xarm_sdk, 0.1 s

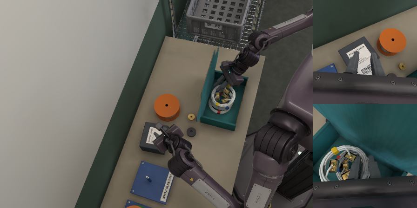R 412 -13 92, 32 55 -77, 86 -51 0, 16. L 469 336 184, 67 -15 -73, -22 -98 0, 25. Base. Camera 82 573 1441, 34 -24 -91, -78 -61 -14
right.set_servo_cartesian([412.5, -12.8, 91.6, -179.7, -39.9, 59.5])
right.set_gripper_position(124)
left.set_servo_cartesian([468.8, 336.4, 183.6, -179.8, -43.5, -12.8])
left.set_gripper_position(195)
base.move(0.0, 0.0, 0.0)

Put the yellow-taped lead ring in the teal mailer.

right.set_servo_cartesian([412.8, -12.8, 69.3, -179.7, -40.0, 59.4])
right.set_gripper_position(67)
left.set_servo_cartesian([468.9, 336.2, 183.6, -179.8, -43.5, -12.8])
base.move(0.0, -0.2, 0.0)
